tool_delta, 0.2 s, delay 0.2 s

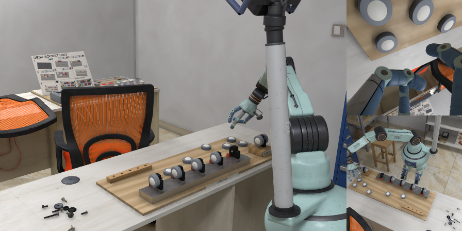R 320 643 1890, -53 85 4, -85 -52 -6, 60, tips 0 24 114, 39 22 147, -39 22 147. Base. Camera 748, 0 30 95, 100 -2 0

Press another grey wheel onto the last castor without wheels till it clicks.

R484464543491504506501t500500497i500500500m499500500 B500500500
